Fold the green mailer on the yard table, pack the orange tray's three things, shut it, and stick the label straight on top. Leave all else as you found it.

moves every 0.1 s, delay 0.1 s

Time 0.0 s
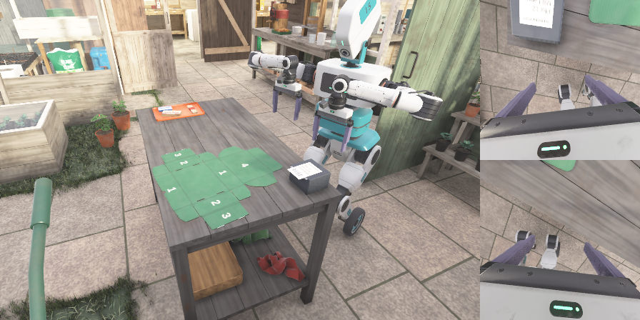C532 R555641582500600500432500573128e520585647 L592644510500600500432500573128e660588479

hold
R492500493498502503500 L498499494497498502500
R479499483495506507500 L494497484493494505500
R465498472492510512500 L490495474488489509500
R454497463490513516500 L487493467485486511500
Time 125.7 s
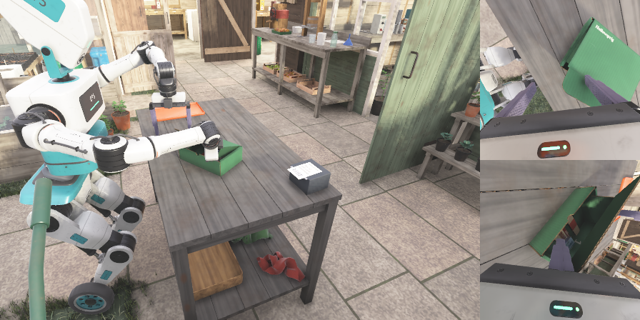C532 R467652503496573568493432573000e409596413 L425633516500600500600500509127e391563583

R487508521 L499501499
R493507508
R504500495499500500500 L501500501
hold
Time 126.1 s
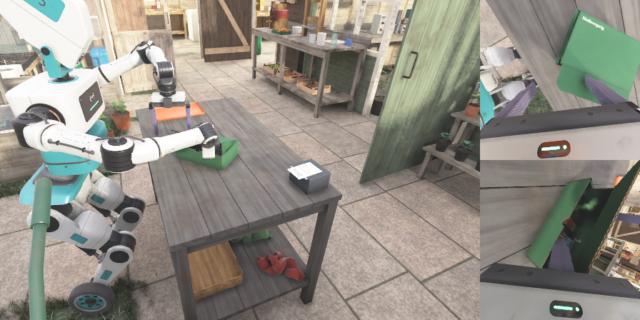C532 R463654513495570571494428570000e410599416 L424633516500600500600500509127e391563583

hold
hold
hold
R500498500506500497500
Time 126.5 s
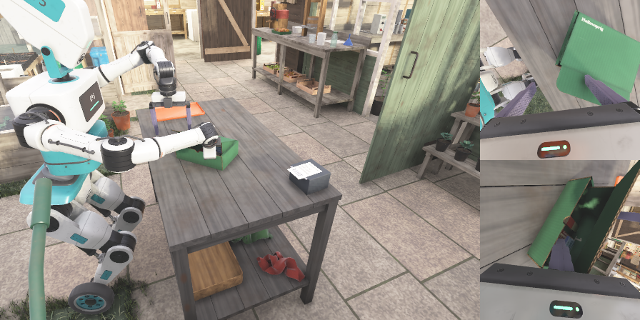C532 R464654512495570571494429570000e410599416 L424633516500600500600500508127e391563583

R500495501513500494500
R500492500516500493500
R500491500516500493500
R500492500516500493500
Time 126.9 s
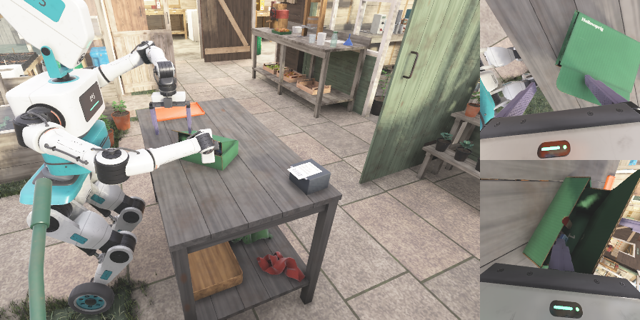C532 R464651512500557583487418556000e407605410 L424633516500600500600500508127e391563583

R500492499514500493500
R500492493509500496500
R499492488505500498500
R500491480
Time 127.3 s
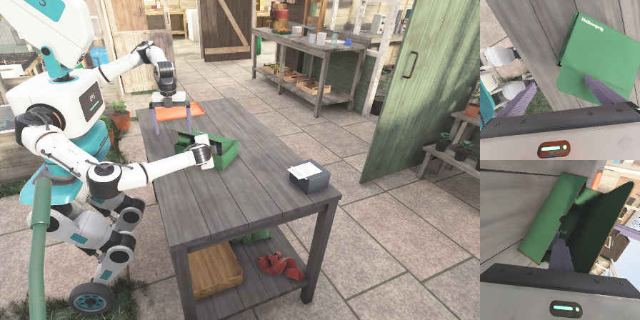C532 R464647509505541591480411541000e401613403 L424633516500600500600500508127e391563583

R499489474
R499487471
R499486470
R498486468
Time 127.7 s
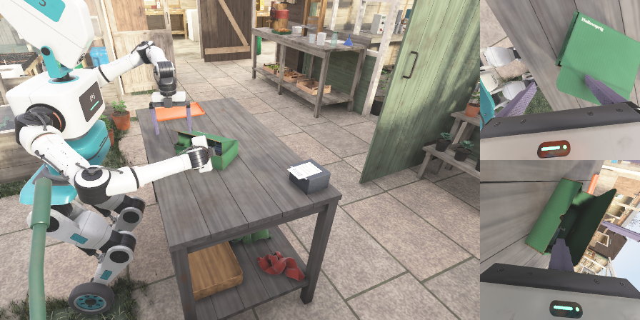C532 R463642497505541591480411541000e396610395 L424633516500600500600500508127e391563583

R498486468499499499500 L500498501500500500462
R497489478496495493500 L500487506500501498500
R495492489492490487500 L499477515499503496460
R493494493489486483500 L497480533497508492500
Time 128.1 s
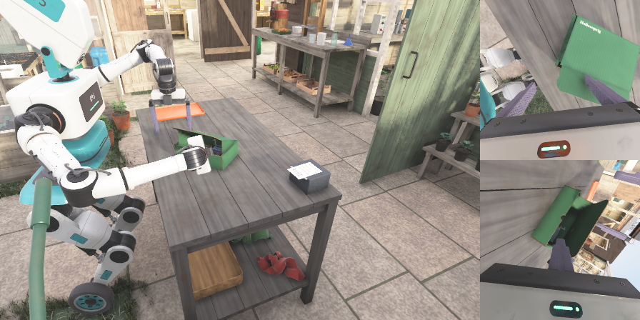C532 R462637487503546589468416544000e394606391 L424628519503600499600497506127e389561587

R492494492488484480500 L497489550496511488500
R492493492488484479500 L501496557495512487460
R493493492488485479500 L508500556496513486460
R493494491488485480500 L520509552497512485460e460523549
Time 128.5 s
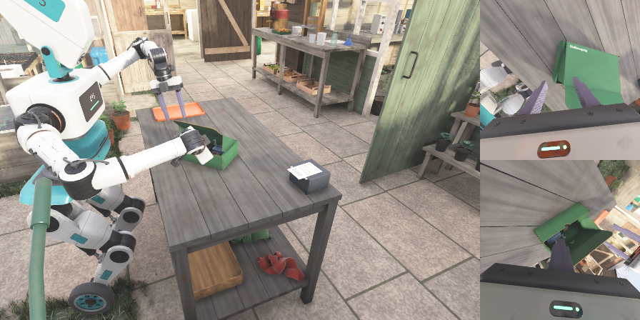C532 R458634484499560580438437546000e395602391 L425625539520598491597479491057e378563608

R493493492487484480520e501483500 L532517547497511484460e465526538
R494492495487482481500e504483504 L538522542497510484473
R494490498487480483532e508484509 L540524538498509484500
R494490499487480485500 L543528527498508484500
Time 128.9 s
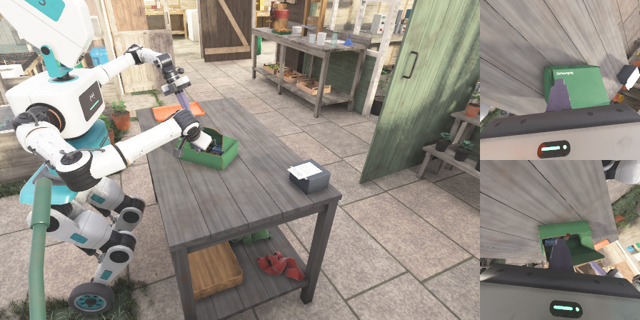C532 R456631481500574567412468536007e395595391 L439632559541589481587456477000e362575626

R495490500487480486522 L544533514498507484500
R496489501487479486500 L543536495498506485500
R495489501487480485500 L540537481498505487500
R496490500488482486500 L534533476498503489500
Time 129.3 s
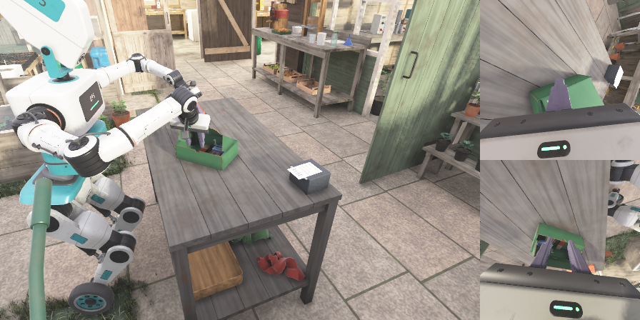C532 R453626481500586550401494510040e400589397 L458647562557578473572437470000e361586629

R497492500490485489500 L527526479498502491500
R498496500494491494500 L515515487
L505505495
R500500500
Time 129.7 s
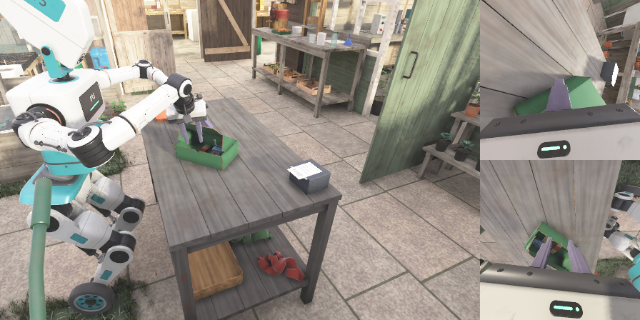C532 R452623481504592539401508491040e402584401 L467656555564571470564430470000e368593624

hold
hold
hold
R499497505501494494500 L500496499
R497494510501487487500 L500491499
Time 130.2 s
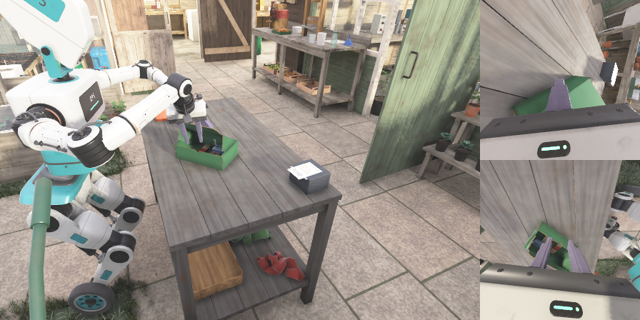C532 R452623481505592540401509490040e402584401 L467656555564571470564430470000e369593624

R496492514502483483500 L499488498
R496491516503481482500 L499487497e501491499
R496491517503480481500 L500486497
R495490517503480480500 L499486497
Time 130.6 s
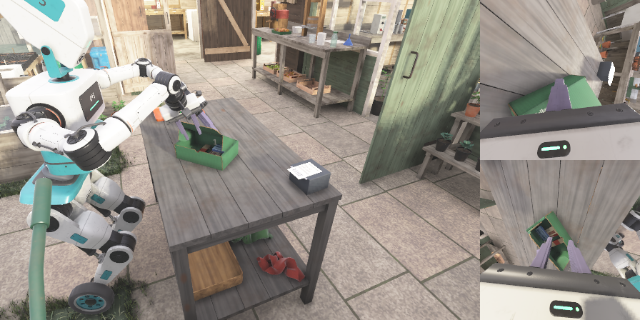C532 R451619489518587546416538462040e400585397 L467650554564571470564429470000e369590624

R495490517502480480500 L497490495
R495490516502481481500 L497493493
R494490517503481481500 L497499492
R495491518503481482500 L497503493
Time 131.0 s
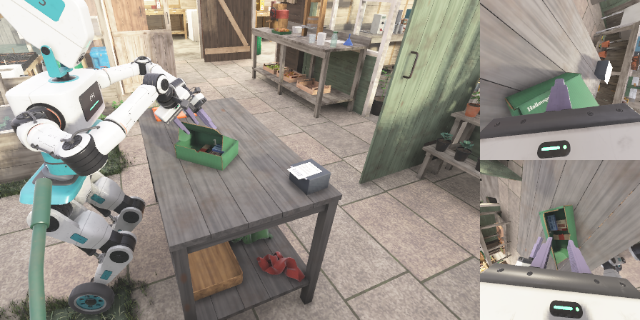C532 R448614496528578556446561443040e398587395 L465647551564571470564430470000e369589624

R499501523502484485500 L498505496
R504512527502488488505e506507508 L500505499
R507520526501493493500 L500504500
R509522522 L500503500
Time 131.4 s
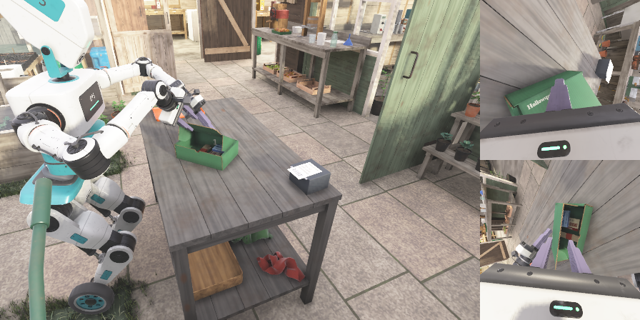C532 R449617506531571563469570436040e399590396 L465649550564571470564430470000e370589623

R509522520 L500504500
R508520518501500500460 L500504500
R505512510500500500460 L500504501
R502504503500500500460
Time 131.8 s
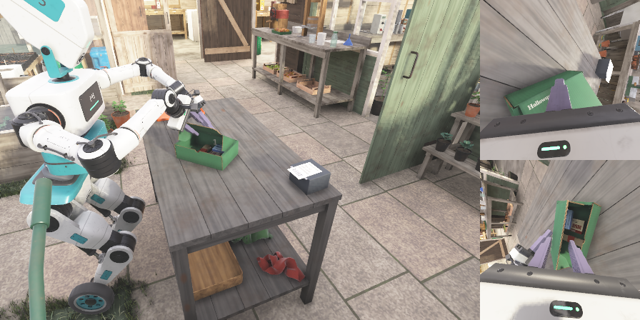C532 R453626514530571563470570436045e404594403 L465649550564570469564429470000e370590624

R501500500
R500500499500500500460
hold
R500500500
